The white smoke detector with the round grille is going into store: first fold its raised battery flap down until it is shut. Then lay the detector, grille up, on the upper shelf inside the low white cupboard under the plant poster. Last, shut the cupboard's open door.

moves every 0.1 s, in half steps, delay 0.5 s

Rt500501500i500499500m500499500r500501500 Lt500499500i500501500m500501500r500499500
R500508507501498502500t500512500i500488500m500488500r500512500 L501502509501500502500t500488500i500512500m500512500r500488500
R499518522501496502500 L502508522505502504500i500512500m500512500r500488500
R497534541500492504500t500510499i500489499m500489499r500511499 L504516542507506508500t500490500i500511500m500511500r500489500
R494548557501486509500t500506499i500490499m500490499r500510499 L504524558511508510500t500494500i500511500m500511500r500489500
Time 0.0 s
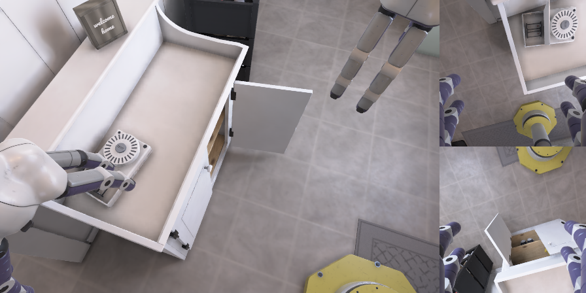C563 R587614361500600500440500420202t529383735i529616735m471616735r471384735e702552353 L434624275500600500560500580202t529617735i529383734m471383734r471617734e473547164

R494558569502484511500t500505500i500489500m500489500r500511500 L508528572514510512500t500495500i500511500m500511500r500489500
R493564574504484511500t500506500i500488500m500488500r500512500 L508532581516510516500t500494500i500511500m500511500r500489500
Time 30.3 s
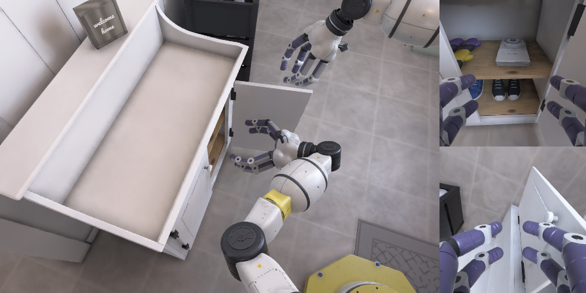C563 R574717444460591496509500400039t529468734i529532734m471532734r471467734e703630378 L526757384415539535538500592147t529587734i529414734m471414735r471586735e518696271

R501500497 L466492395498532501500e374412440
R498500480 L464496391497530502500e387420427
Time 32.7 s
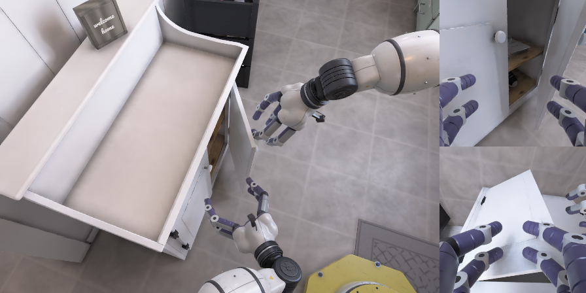C563 R538717380452587510480500402039t529467734i529533734m471532734r471467734e693617374 L510753324457539582589500546148t529587734i529413734m471414735r471587735e454662211

R453500500502506503500
R461500505502506503500e465498481
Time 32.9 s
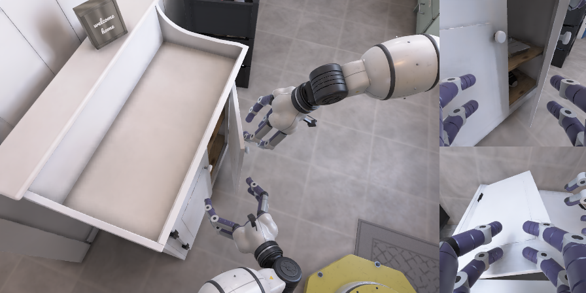C563 R531718378452587511477500403039t529467734i529533734m471532734r471467734e686618372 L511753324457539582589500546148t529587734i529413734m471414735r471587735e454662211

R464500505
R469500507502504503500
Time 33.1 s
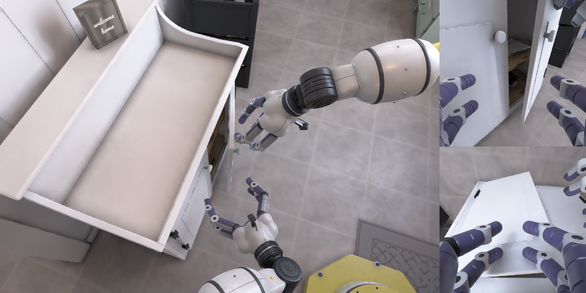C563 R523718377452587513473499404039t529467734i529533734m471533734r471467734e677620368 L511753324457539582589500546148t529587734i529413734m471414735r471587735e454662211

R474502506502504503500
R479500508
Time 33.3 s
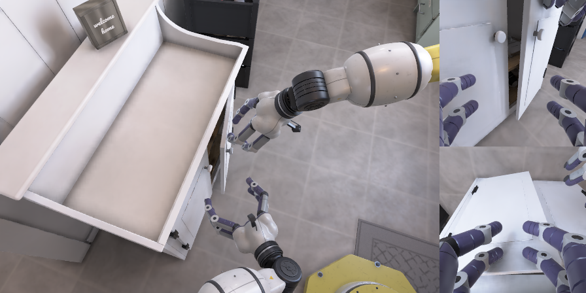C563 R518718376451586514472500404039t529467734i529533734m471533734r471467734e675620367 L510753324457539582589500546148t529587734i529413734m471414735r471587735e454662211

R482500506504502502500
R484498505
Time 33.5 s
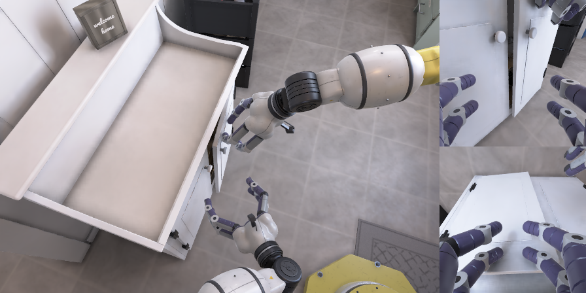C563 R514718377451586515470499405039t529467734i529533734m471533734r471467734e670621364 L511753324457539582589500546148t529587734i529413734m471414735r471587735e454662211

R485498506r500499501
L500502500
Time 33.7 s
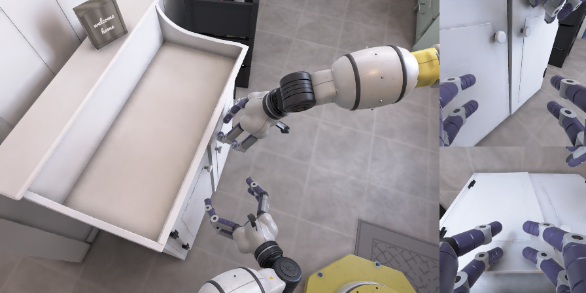C563 R510718377451586516468499405039t529467734i529533734m471533734r471467734e667621362 L511753324457539582589500546148t529587734i529413734m471414735r471587735e454662211

Rr500499502
Rm500500501
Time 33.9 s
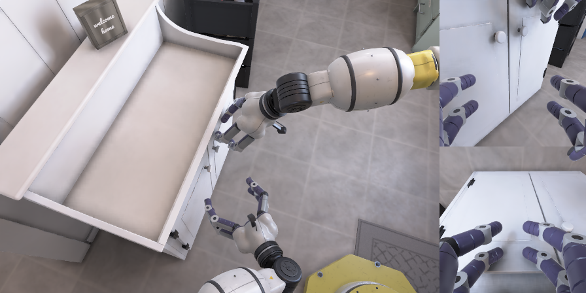C563 R509718378451586516467499406039t529467734i529533734m471533734r471468734e665622361 L511753324457539582589500546148t529587734i529413734m471414735r471587735e454662211

hold
R488494503t500489500i500511500m500512501r500486502
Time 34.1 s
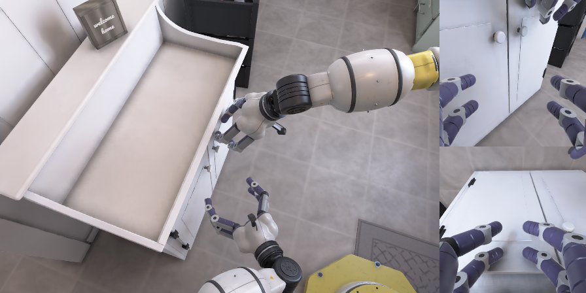C563 R508718378451585518467500406039t529467734i529533734m471533734r471468734e665622361 L511752324457539582589500546148t529587734i529413734m471414735r471587735e454662211

R499490498t500477500i500523500m500528501r500470501
R518480492t500477500i500523500m500535500r500463500 L498500501
R546474487m500528499r500466499
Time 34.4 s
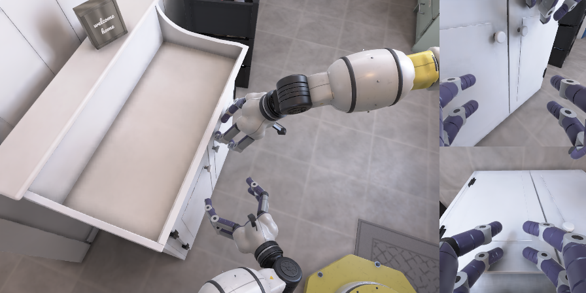C563 R509718378451585518467500406039t529467734i529533734m471533734r471468734e665622361 L511753324457539582589500546148t529587734i529413734m471414735r471587735e454662211

R567470479m500506499r500492499 L500500500
R575464474m500495500r500506500
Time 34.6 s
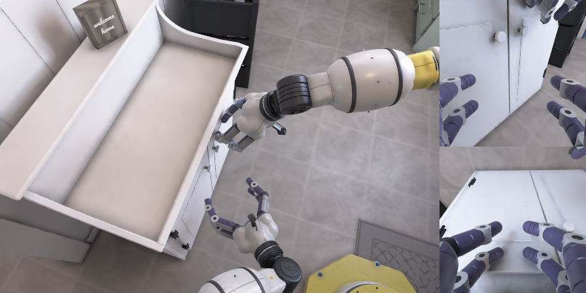C563 R509718378451585518467501406040t529467734i529533735m471533734r471468734e665621361 L511753324457539582589500546148t529587734i529413734m471414735r471587735e454662211

R574466472m500491500r500511500
R563472477496498498500i500501500
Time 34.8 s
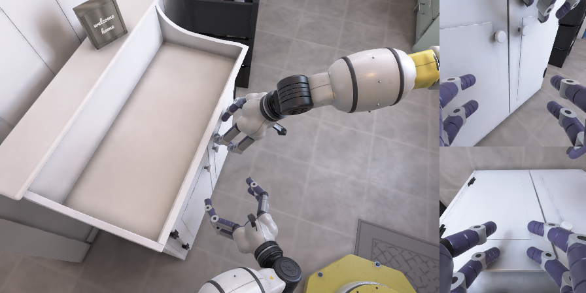C563 R509717377450585518467501406070t529451735i529547735m471549735r471452735e666621362 L510753324457539581589500547148t529587734i529413734m471414735r471587735e454662211

R548480483m500497500e540474513 L500500500
R529488490
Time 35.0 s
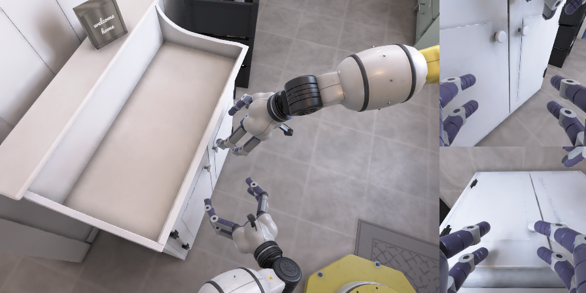C563 R517713374450584519466501406088t529443734i529557735m471567734r471431734e674615366 L510753324457539582589500546148t529587734i529413734m471414735r471587735e454662211

R516494495
R506498499
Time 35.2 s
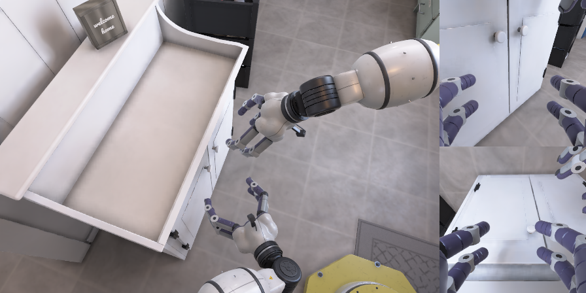C563 R523709372449584520466501406089t529442734i529557735m471562734r471437734e678613368 L510753324458539582589500546148t529587734i529413734m471414735r471587735e454662211

R503498501
hold
